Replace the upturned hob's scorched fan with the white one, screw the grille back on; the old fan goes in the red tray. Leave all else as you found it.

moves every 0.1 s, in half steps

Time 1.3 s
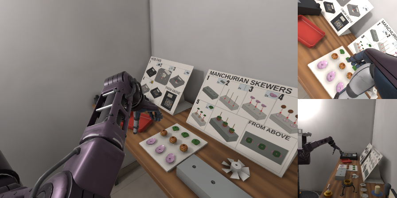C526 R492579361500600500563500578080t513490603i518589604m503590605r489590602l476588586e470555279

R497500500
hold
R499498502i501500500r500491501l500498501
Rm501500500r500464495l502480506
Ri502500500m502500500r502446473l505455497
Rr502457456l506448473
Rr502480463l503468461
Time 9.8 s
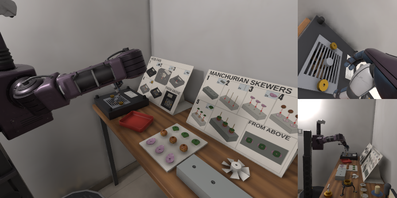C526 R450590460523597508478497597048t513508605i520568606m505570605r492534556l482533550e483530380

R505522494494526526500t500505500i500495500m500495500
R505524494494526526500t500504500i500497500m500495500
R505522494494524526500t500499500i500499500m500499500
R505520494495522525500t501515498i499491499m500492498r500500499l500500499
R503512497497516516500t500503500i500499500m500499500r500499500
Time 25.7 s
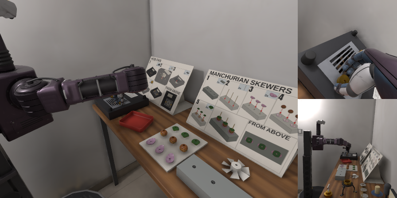C526 R450606459500600500426500567033t517514605i520560605m505559605r492534555l482533550e484545383

R510500532t494505499
R516500521t493508499
R531498495t495510499e505500488
R529498475t499505499
R503498471t502500500
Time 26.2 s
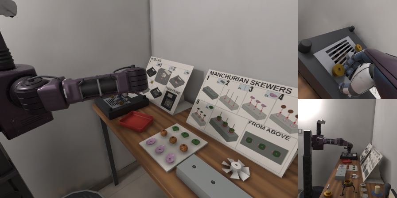C526 R456606459500600500426500567026t510522604i520561605m505560605r492534555l482533550e484546383

R481500476
R474500475t502498501
R478500471i501495500
R482498466i500495500
R479498482i500498500
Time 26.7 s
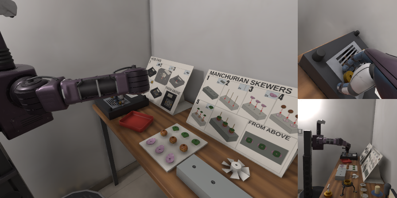C526 R451606453500600500426500567030t512519605i520558605m505565606r492534555l482533550e486545378

R471500512i500501500m500493499
R476500532i500501500m500494499
R494500529m500499500
R510498522
R516498519
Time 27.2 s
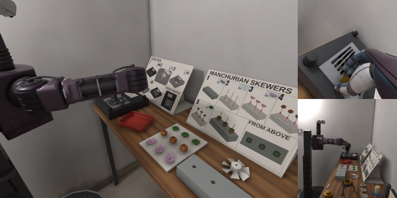C526 R449606458500600500426500567030t517516605i520559605m505559605r492534555l482533550e484545383

R513498524m500501500e494496516
R510498532t493505499e492496522
R516498521t493508498
R531498495t495510498
R529498475t499505499
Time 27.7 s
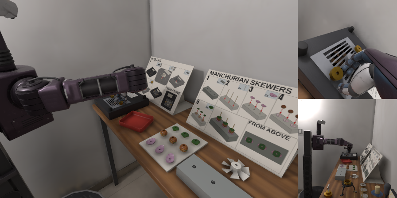C526 R455606461500600500426500567026t510521604i520559605m505560605r492534555l482533550e484546385

R503498471t502500500
R481500476t502498501
R474500475t502498501
R478498471
R482498466i500496500
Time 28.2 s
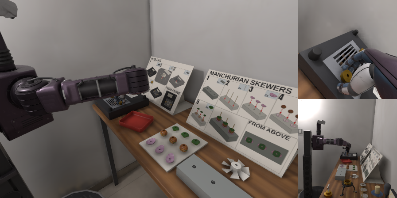C526 R452606455500600501426500567030t512519605i520560605m505564606r492534555l482533550e485545379

R480500480
R470500511i499500500m501493499
R474500533i500501500m500494499e490492536
R493500530m500498500
R512500520m500501500
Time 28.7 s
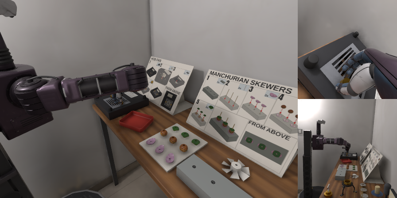C526 R448606457500600500426500567029t516517605i520560606m505558605r492534555l482533550e484544382

R516498519
R513498524
R510500532t493505499
R516500521t493508498
R531498495t495510498
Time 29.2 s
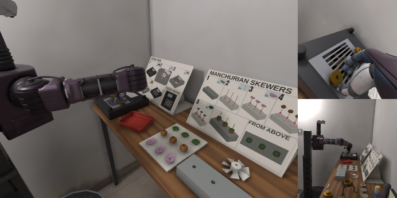C526 R453606462500600500426500567028t511519604i520560606m506560605r492534555l482533550e483546386

R528498474t499505499
R503498471t502500500
R481498476t502498501
R474500475t502498501i500497499
R478500471i500495499e504488483
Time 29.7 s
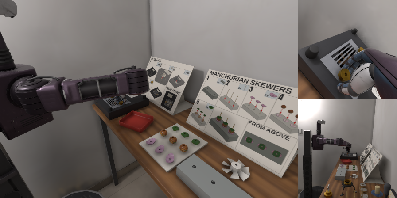C526 R452606455500600500426500567030t512519605i520560605m505563606r492534555l482533550e485545379

R483500467i500496499
R479500482i500499500m500496499
R470500511m500493499
R476498532m500494499
R494498529m500499500
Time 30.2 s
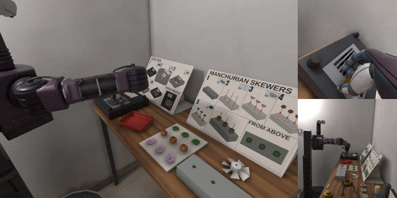C526 R448606457500600500426500567028t513518605i520559605m505558605r492534555l482533550e485544381

R512500520m500501500
R516500519
R517498523t495502499
R517498523t494504499
R511500509t494507498
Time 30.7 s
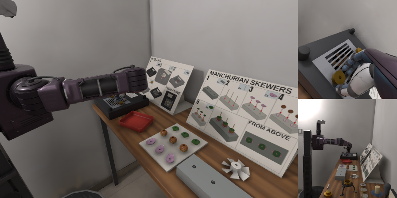C526 R453606461500600500426500567030t512517605i520559605m505559605r492534555l482533550e484546384

R499500483t497507499
R492498472
hold
Rt502502500
R497500500
